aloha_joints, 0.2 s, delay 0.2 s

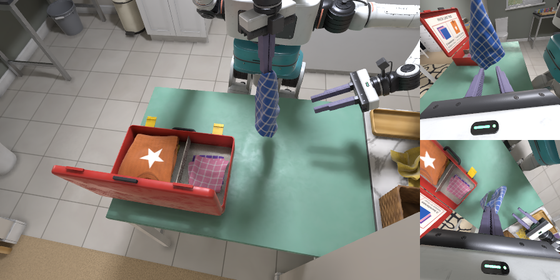R joints 144 -2 -108 59 -38 96 14, 426 48 387, 11 9 -99, -69 72 -2, 2. L joints 85 100 -87 124 153 -51 -74, 373 223 204, 29 -88 -38, -95 -31 0, 34. Torso joints 284. Base. Camera 979 109 932, -46 -23 -86, -29 95 -9
[1.487, 1.752, -1.520, 2.156, 2.663, -0.893, -1.292, 0.27, 2.509, -0.030, -1.884, 1.024, -0.661, 1.683, 0.244, 0.02, 0.284, 0.000, 0.000, 0.000]

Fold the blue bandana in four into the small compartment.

[1.486, 1.752, -1.520, 2.156, 2.663, -0.894, -1.292, 0.27, 2.542, -0.078, -1.938, 0.993, -0.630, 1.690, 0.526, 0.03, 0.284, 0.000, 0.000, 0.000]
